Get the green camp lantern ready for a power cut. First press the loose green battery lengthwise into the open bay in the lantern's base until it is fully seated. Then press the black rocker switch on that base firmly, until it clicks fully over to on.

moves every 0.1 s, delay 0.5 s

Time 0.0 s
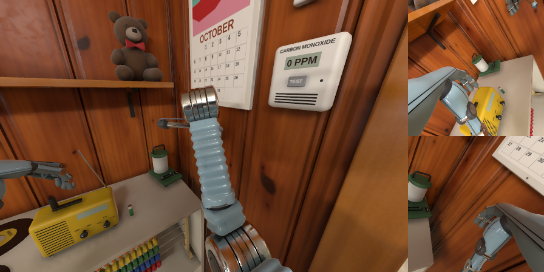C519 R496555364500600500516500599108t516523626i525655627m507655627r489656622l472656603e511573295 L401562314500600500483500401108t516477626i525345627m506345627r489344622l472344603e371560221

hold
Li499500500m500502500
Li497500500m499522502r500512503l500503502
Li494500500m498556492r499548501l502530515
Li493500500m500572471r500578477l507571508
Lm502558455r502573450l509586472
Lr502540454l504557448
Li499500500r501512478l502520459
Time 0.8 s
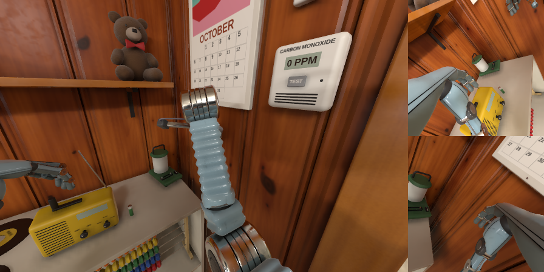C519 R496555364500600500516500599108t516523626i525655627m507655627r489656622l472656603e511573295 L401562314500600500483500401108t516477626i524345627m506352628r489347623l472345604e371560221

Lt500500499m500502495r501501496l500501480
Lt500501499r501501497l501501493
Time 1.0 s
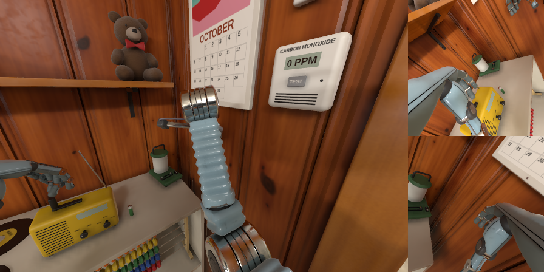C519 R496555364500600500516500599108t516523626i525655627m507655627r489656622l472656603e511573295 L401562314500600500483500401087t516477626i519345627m505402618r488396621l475381619e371560221

Lt500501500r500500496l501501495
L502502502500501501500t500495500i500511500r500501496
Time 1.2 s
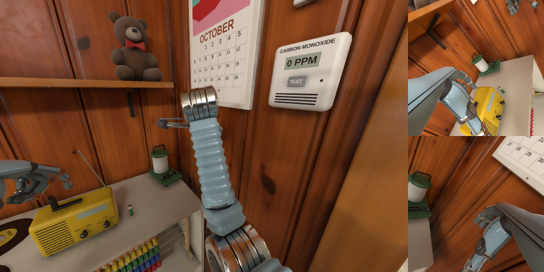C519 R496555364500600500516500599108t516523626i525655627m507655627r489656622l472656603e511573295 L401562314500600500484500401076t516478627i517345627m506427591r489432588l479432596e371560221

L505507506501502503500t500491502i500512500l501500499
L509514513503503507500t500490500i500512500
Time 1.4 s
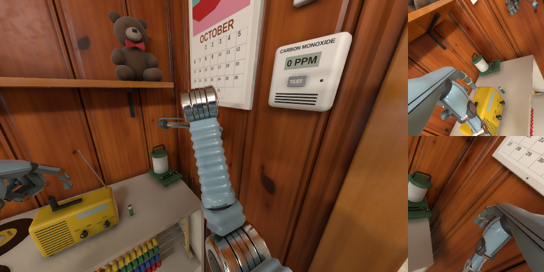C519 R496555364500600500516500599108t516523626i525655627m507655627r489656622l472656603e511573295 L401562314500600500484500401073t516477627i516345627m507431583r490436577l479439568e371560221

L515523522505505511500t500490500i500512500
L519530528506507513500t500489499i500512500
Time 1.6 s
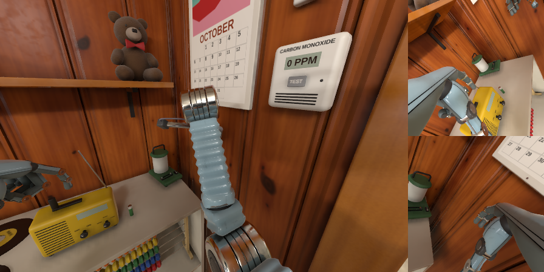C519 R496555364500600500516500599108t516523626i525655627m507655627r489656622l472656603e511573295 L401562314500600500483500401072t516476627i516345627m507431582r491437574l479439564e371560221

L522534529506508515500t500492500i500512500
L525536528507508516500i500512500
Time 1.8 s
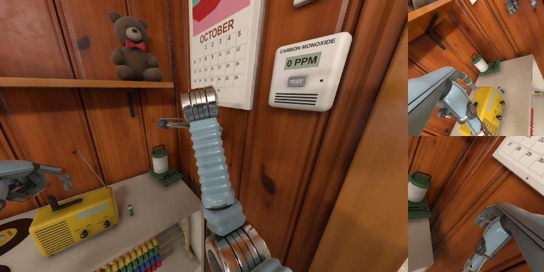C519 R496555364500600500516500599108t516523626i525655627m507655627r489656622l472656603e511573295 L402563315499600500483500402066t516473627i516352627m507431582r491437573l479440563e371560222

L528537526507508515500i500512500
L530537525507509515500t500496499i500511500
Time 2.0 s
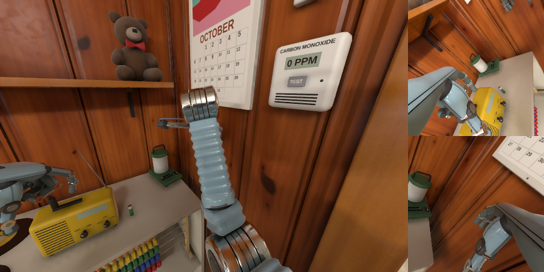C519 R496555364500600500516500599108t516523626i525655627m507655627r489656622l472656603e511573295 L404566319492600503480501402055t516467628i516358627m507431582r491437573l480439563e371560223

L531537524507509515500t500491500i500505500
L528533521506508514500t500488500i500504500
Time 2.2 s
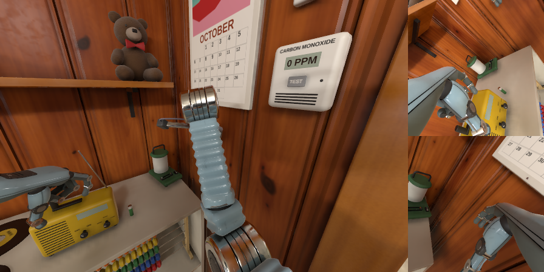C519 R496555364500600500516500599108t516523626i525655627m507655627r489656622l472656603e511573295 L408574326482598507474503403044t516460628i516367627m507431582r491437573l480439563e371559225

L519523516505507510500t500489500i500502500e506474536
R501499499 L512515513504505507500t500488499e507474529
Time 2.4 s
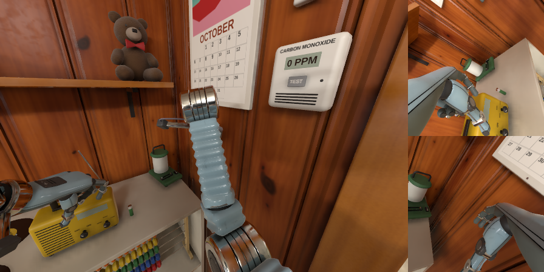C519 R496555364500600500516500599108t516523626i525655627m507655627r489656622l472656603e511573295 L413582332471595513468504405039t516459628i516375627m507431582r491437573l480439563e370557230

L508513511504504507500t499500500i500502500m500501499r500500499e506488525
L508512514504504508500t499499500i499500500m500501500e503515521
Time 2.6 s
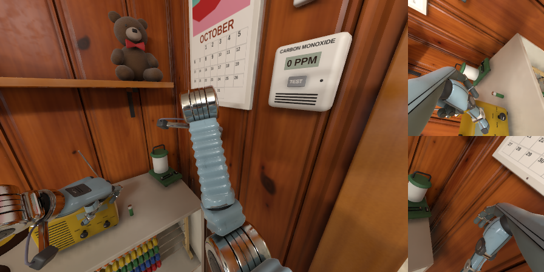C519 R496555364500600500516500599108t516523626i525655627m507655627r489656622l472656603e511573295 L420592339459589521460504408032t516455628i516382627m507431582r491437573l480439563e370550242

Re501500501 L510514520504506510500t499499500i500501500e502542519
L511516521504507512500t499496500i500502500m501501497r500500497l500500498e503548518
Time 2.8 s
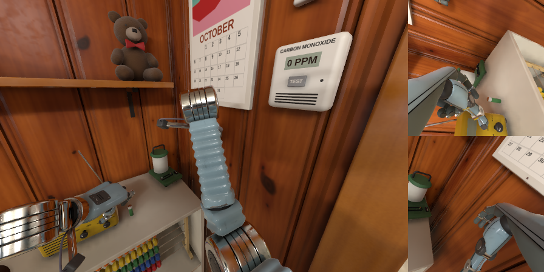C519 R496555364500600500516500599108t516523626i525655627m507655627r489656622l472656603e511574295 L424597343453584527455503411024t517447628i516384627m507431582r491437573l480439563e371545250

L509512516504506510500t499499500i500499500m500500499r500500499l501500500e505535513
L505507510503503506500t499496499l500500501e504519508
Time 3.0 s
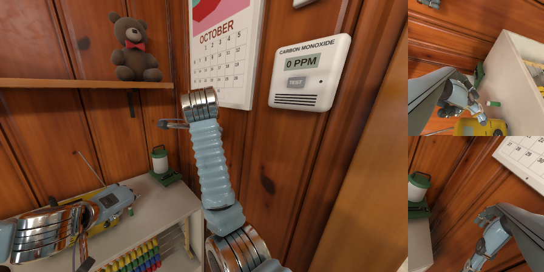C519 R496555364500600500516500599108t516523626i525655627m507655627r489656622l472656603e511574295 L425600345450581529453503412019t517443628i516384627m507430582r491437572l480439563e372542254

L502503504
Lt499496499
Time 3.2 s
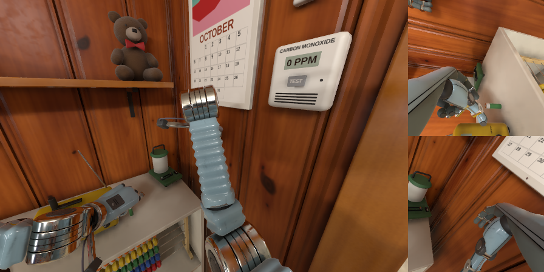C519 R496555364500600500516500599108t516523626i525655627m507655627r489656622l472656603e510573295 L427601349445577534450503413020t517445628i516385627m507431582r491437572l480439563e372544258

L500500500500501500500t500499500i501502500l501500500
Lt499498500i501500500m501501500
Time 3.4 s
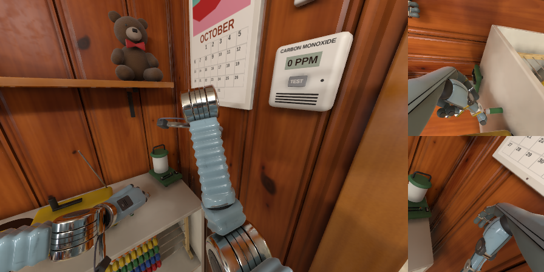C519 R496555364500600500516500599108t516523626i525655627m507655627r489656622l472656603e511573295 L429605354441570539446500416018t517443628i516386627m507431581r491437571l479439561e373555263

hold
L500501500t499495499i499505500
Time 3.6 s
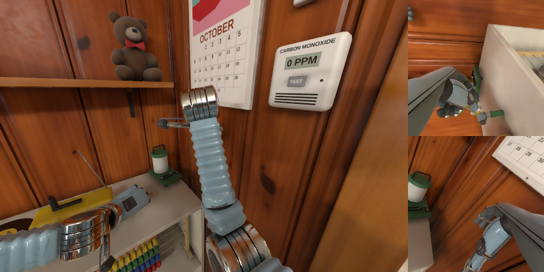C519 R496555364500600500516500599108t516523626i525655627m507655627r489656622l472656603e511573295 L430606356439568541444500417018t516442627i516384627m506430581r491437572l479439562e374560265

L496505502i499505500m500501500
L493510505t499496499
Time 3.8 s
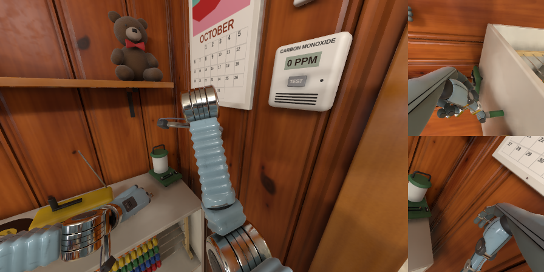C519 R496555364500600500516500599108t516523626i525655627m507655627r489656622l472656603e511573295 L430606356439568541444500417016t517439627i516384627m506430581r491437572l479439563e374560265

L490514507t499495499i500505500
L490515507t499495502i500505500
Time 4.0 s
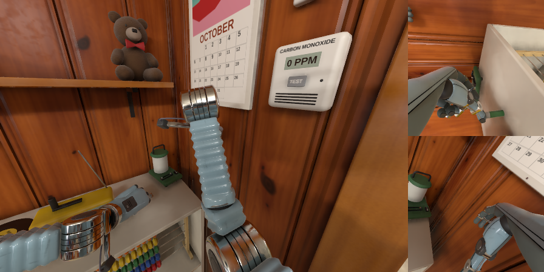C519 R496555364500600500516500599108t516523626i525655627m507655627r489656622l472656603e511573295 L430606356439567542444500417015t517439627i517385627m507430581r491437571l480439563e374560265

L491512505t499495500i500505500
L493510504t499494499i500505500
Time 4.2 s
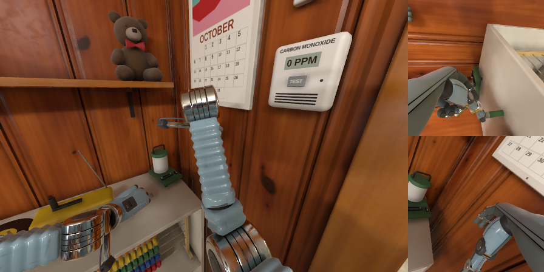C519 R496555364500600500516500599108t516523626i525655627m507655627r489656622l472656603e511573295 L429607356439567542444500417011t517436627i516388627m507430581r491437571l480439562e374560264

L495508503i501505500
L496505503i501505500
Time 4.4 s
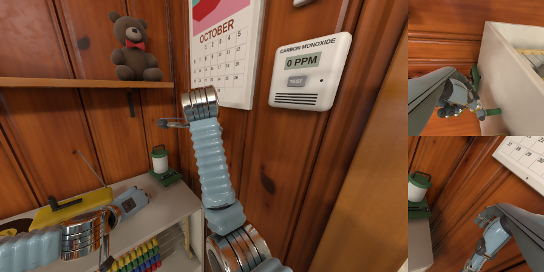C519 R496555364500600500516500599108t516523626i525655627m507655627r489656622l472656603e511573295 L427609358439567542444500417009t517435627i516389627m507430581r491437571l480439562e374561264

Lt500498499i501505500
L500500500i500505500
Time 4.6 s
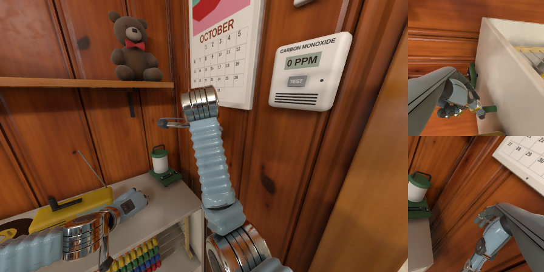C519 R496555364500600500516500599108t516523626i525655627m507655627r489656622l472656603e511573295 L425613359439568542444500417001t517430628i516393627m507431582r491437571l480439562e374563263

Lt499500499i500505500
Lt498496499i500502499
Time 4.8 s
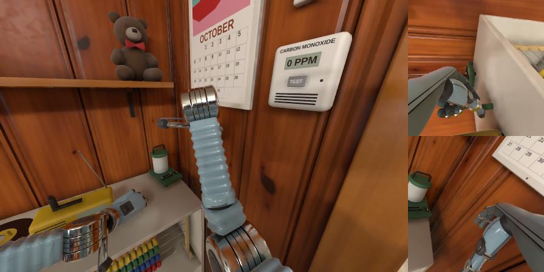C519 R496555364500600500516500599108t516523626i525655627m507655627r489656622l472656603e511573295 L424615360439567542444500417000t517429627i516394627m507431581r491437571l480439562e374564263

Lt498492498i500505498m500500497r499500497l500500497
Lm500501496r500501496l501500496
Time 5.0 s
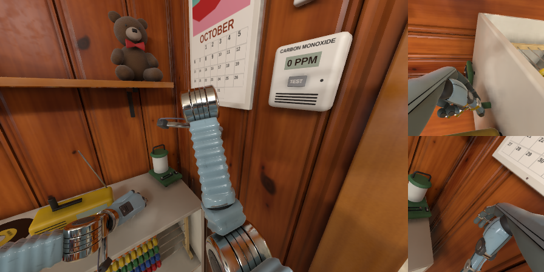C519 R496555364500600500516500599108t516523626i525655627m507655627r489656622l472656603e511573295 L423616361439568542443500418000t518426627i517396628m507431582r491437571l480439562e374564263

Lt499494499i501505499m500501496
Lt499495499i501506499m500501496r500500496l501500496
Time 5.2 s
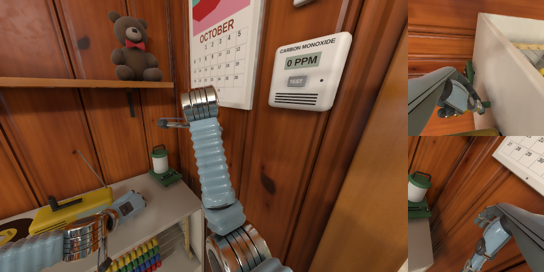C519 R496555364500600500516500599108t516523626i525655627m507655627r489656622l472656603e511573295 L423616361439568542443500418000t518425626i517397628m507432581r491437571l480439562e374564263

Lm500501496r499500496
Lm501501496r499500496l501500497
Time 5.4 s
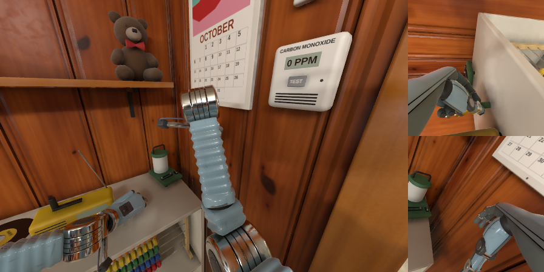C519 R496555364500600500516500599108t516523626i525655627m507655627r489656622l472656603e511573295 L423616361439568542444500417000t518424626i517398627m507431581r491438571l479439562e374564263

Lm501501496r500500496l500500497
Lt500494498r500500496l500500497
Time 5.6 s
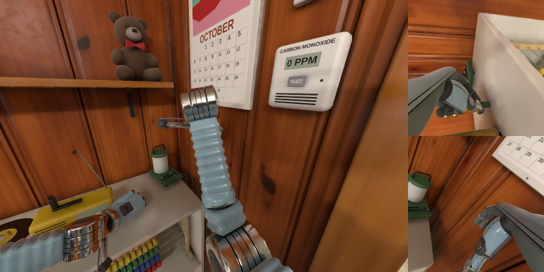C519 R496555364500600500516500599108t516523626i525655627m507655627r489656622l472656603e511573295 L423616361439568542444500417000t518423626i517398627m507430580r491438568l479439559e374564263

Li501506499m500501496l500500497
Lm500501496r499499498l500499497
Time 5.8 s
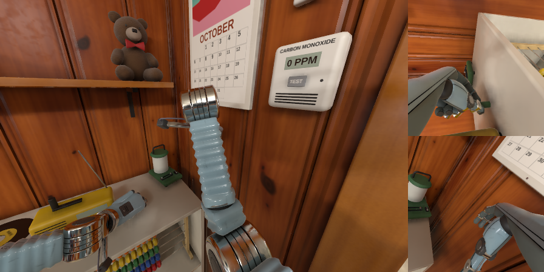C519 R496555364500600500516500599108t516523626i525655627m507655627r489656622l472656603e511573295 L423616361439568542444500417000t517424627i517398627m506429579r491438566l480439557e374564263

Lt499494498i501507499m500501496r499498498
Li501507498m500501496l500499498
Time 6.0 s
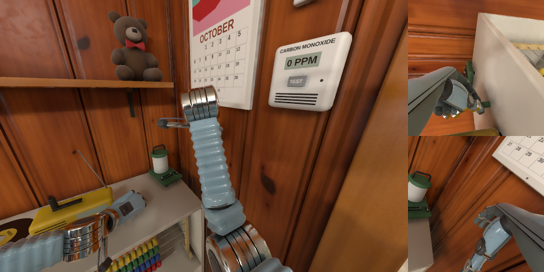C519 R496555364500600500516500599108t516523626i525655627m507655627r489656622l472656603e511573295 L423616361439568542444500417000t518423627i517398627m507429578r491439564l479439555e374564263

Lr500498499
L500497500t500494498i501508498m500501496r500498499
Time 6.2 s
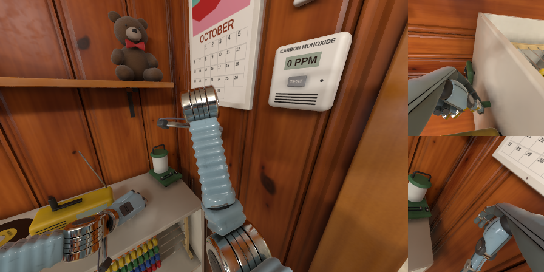C519 R496555364500600500516500599108t516523626i525655627m507655627r489656622l472656603e511573295 L423616361439568542444500417000t518423627i517398627m507428577r491439561l479439553e374564263

L501493500500499499500t500493497m500501496
L502489502500498497500r499498499
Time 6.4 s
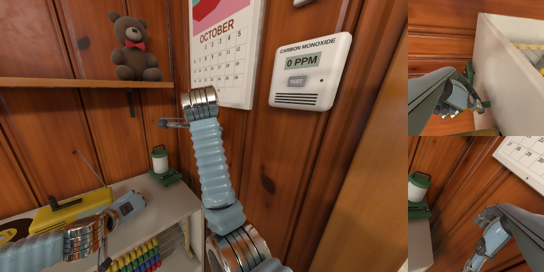C519 R496555364500600500516500599108t516523626i525655627m507655627r489656622l472656603e511573295 L423616361439568542444500417000t518423627i517398627m507428576r491439560l478438552e374564263

L503487505501497494500m501501496
L506488509501494490500
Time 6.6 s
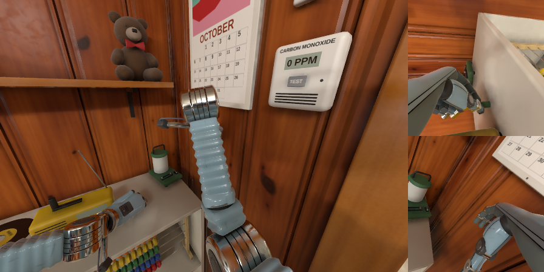C519 R496555364500600500516500599108t516523626i525655627m507655627r489656622l472656603e511573295 L423616361439568542444500417000t517423627i517398627m507428574r490437559l478438551e374564263

L508491512502492487500i501508498
L508494514502491485500t500493498m500501497
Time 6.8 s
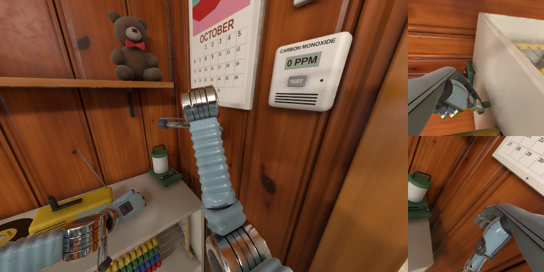C519 R496555364500600500516500599108t516523626i525655627m507655627r489656622l472656603e511573295 L423615361439568541444500417000t518423627i517398627m507428572r491436558l478438551e374564263

L508494515502491485500i501509498
L508493515502491485500
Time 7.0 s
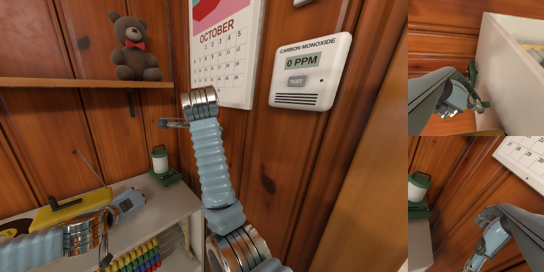C519 R496555364500600500516500599108t516523626i525655627m507655627r489656622l472656603e511573295 L423613362441569541445502416000t518423626i517398627m507429571r490435558l478438550e374563263

L508494514502491485500t500491497m500502498
L508495513502491485500
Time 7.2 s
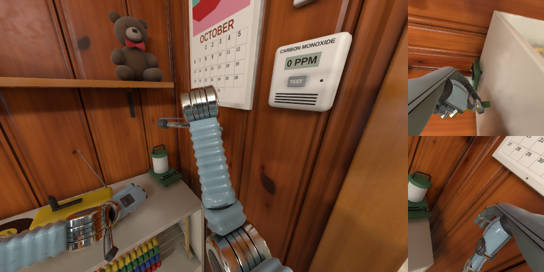C519 R496555364500600500516500599108t516523626i525655627m507655627r489656622l472656603e511573295 L426610364446575538452509413000t518423626i517398627m507429570r490435558l478438550e375567265

L507495513503491485500
L506496513503491484500
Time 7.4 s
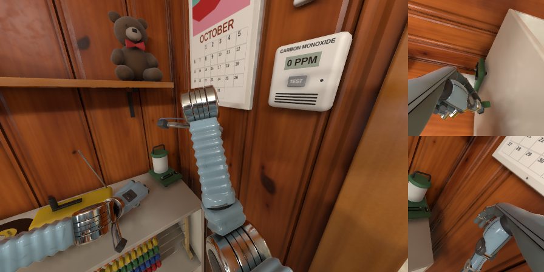C519 R496555364500600500516500599108t516523626i525655627m507655627r489656622l472656603e511573295 L428609368453581535460516410000t517423627i517399627m507428569r490435558l478438550e377571267

L504497512502491484500
L503497511502491485500e511514506
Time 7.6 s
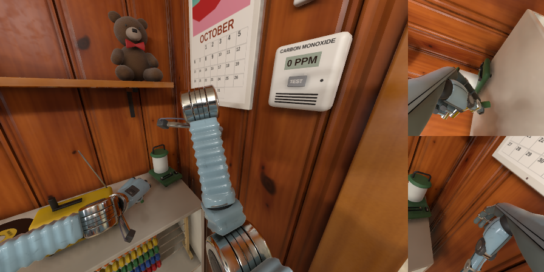C519 R496555364500600500516500599108t516523626i525655627m507655627r489656622l472656603e511573295 L430608371461586533468521407000t517423627i517399627m507428569r490435558l478438550e380576269

L502498510502491485500
L501498510502490485500
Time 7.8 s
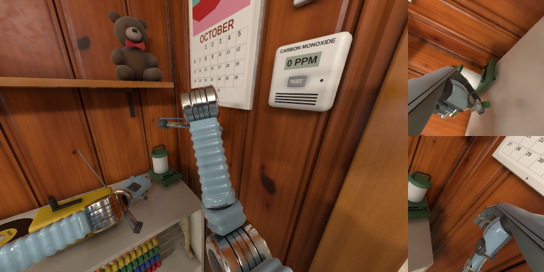C519 R496555364500600500516500599108t516523626i525655627m507655627r489656622l472656603e511573295 L431608373467589532475524406000t517423627i517399627m507428569r490435558l478438550e381578270

L502498510502490485500
L502498510503491485500
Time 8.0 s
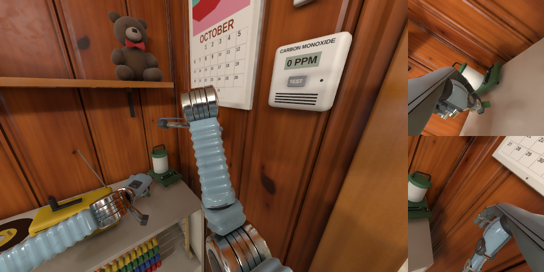C519 R496555364500600500516500599108t516523626i525655627m507655627r489656622l472656603e511573295 L433607376476592531485528405000t517423627i517399627m507428569r490435558l478438550e384583272

L502498510503491485500
L502499510502491485500
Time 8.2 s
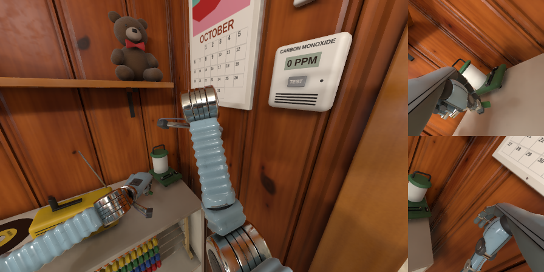C519 R496555364500600500516500599108t516523626i525655627m507655627r489656622l472656603e511573295 L434607379485594531495531405000t517423627i517399627m507428569r490435558l478438550e386587273

L502499510502491485500
L502499510502491485500
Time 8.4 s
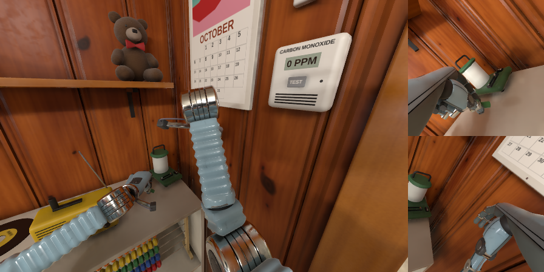C519 R496555364500600500516500599108t516523626i525655627m507655627r489656622l472656603e511573295 L434607381494595531507532405000t517423627i517399627m507428569r490435558l478438550e389590274

L502499509502490485500
L502500509502490485500
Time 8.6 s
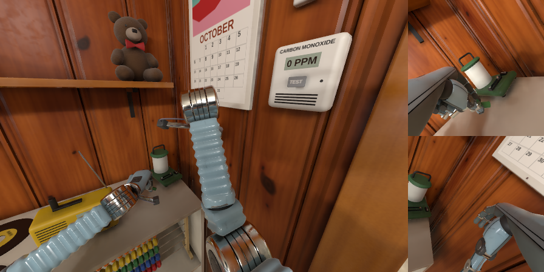C519 R496555364500600500516500599108t516523626i525655627m507655627r489656622l472656603e511573295 L435606383503594533517532407000t517423627i517399627m507428569r490435558l478438550e392594275

L502499510502491485500e516509507
L502499511502491485500e516508508
